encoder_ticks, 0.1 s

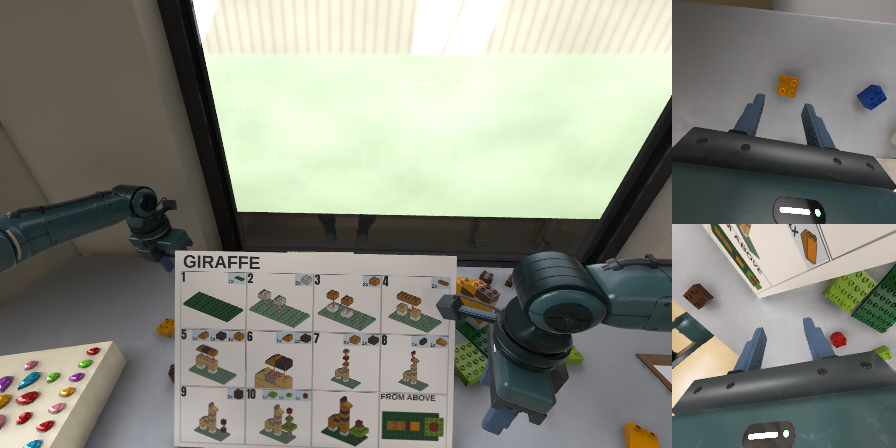R joints 105 58 -111 134 89 -79 6, 324 -202 850, 1 0 -100, 94 -34 1, 51. L joints 90 46 -103 55 97 -67 -1, 619 407 814, 21 -3 -98, -16 -99 0, 51. Torso joints 302. Base. Camera 119 4 1253, 85 4 -52, 4 -100 0
3241,2703,789,3576,3065,1152,2111,51,3067,2567,879,2671,3155,1285,2041,51,302,0,0,2048

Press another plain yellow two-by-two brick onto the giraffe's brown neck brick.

3241,2703,789,3577,3064,1151,2109,51,3068,2567,878,2672,3153,1286,2044,51,302,0,0,2048
